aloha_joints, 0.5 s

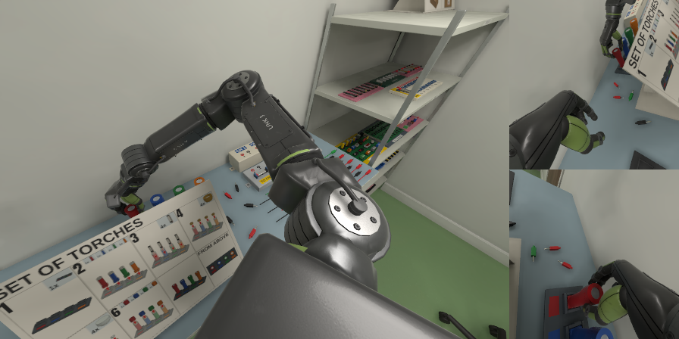R joints 102 40 -123 96 -109 34 -138, 557 -156 125, -1 -1 -100, 89 46 -2, 31, tips 15 24 124, 24 70 125, 6 70 124, -10 40 65, -22 39 59. L joints 98 49 -98 84 114 -55 -31, 557 195 232, 0 0 -100, -50 87 0, 13, tips 15 -27 124, 15 -66 125, 7 -44 74, -10 -40 66, -21 -39 60. Torso joints 465. Base. Head -59 44. Camera 67 -70 618, 37 -62 -70, -86 -51 0
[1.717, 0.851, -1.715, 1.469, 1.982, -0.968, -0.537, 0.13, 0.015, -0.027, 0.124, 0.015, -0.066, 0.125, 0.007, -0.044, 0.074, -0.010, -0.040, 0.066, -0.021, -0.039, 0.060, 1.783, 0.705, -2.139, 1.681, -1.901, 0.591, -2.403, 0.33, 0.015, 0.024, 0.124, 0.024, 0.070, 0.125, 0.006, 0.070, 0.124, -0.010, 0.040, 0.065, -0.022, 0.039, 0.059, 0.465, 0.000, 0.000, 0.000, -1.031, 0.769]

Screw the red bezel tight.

[1.717, 0.850, -1.715, 1.468, 1.983, -0.968, -0.538, 0.13, 0.016, -0.027, 0.124, 0.015, -0.066, 0.125, 0.007, -0.044, 0.074, -0.010, -0.040, 0.066, -0.021, -0.039, 0.060, 1.731, 0.611, -2.055, 1.755, -2.216, 1.064, -1.559, 0.15, 0.017, 0.040, 0.120, 0.023, 0.060, 0.123, 0.006, 0.062, 0.123, -0.010, 0.040, 0.061, -0.021, 0.039, 0.055, 0.466, 0.000, 0.000, 0.000, -1.029, 0.769]
